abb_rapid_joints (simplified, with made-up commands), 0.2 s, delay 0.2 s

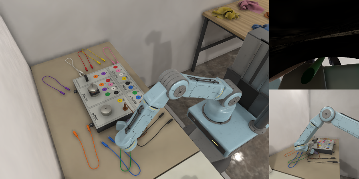R joints 8 54 8 89 -80 106 -60, 527 -155 17, -56 -64 -53, 75 -66 -1, 27. Torso joints 428. Base. Camera 795 353 918, -32 -59 -74, -87 49 -2
MoveAbsJ [8.1,53.6,7.7,89.1,-80.1,106.5,-59.5], v10, fine, tool0;
g_MoveTo 26.8;
Set_torso [427.8];
Set_base [0.0,0.0,0.0];

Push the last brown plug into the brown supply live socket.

MoveAbsJ [8.2,53.5,7.9,89.3,-80.0,106.0,-59.1], v10, fine, tool0;
g_MoveTo 0.0;
Set_base [0.0,0.1,0.0];
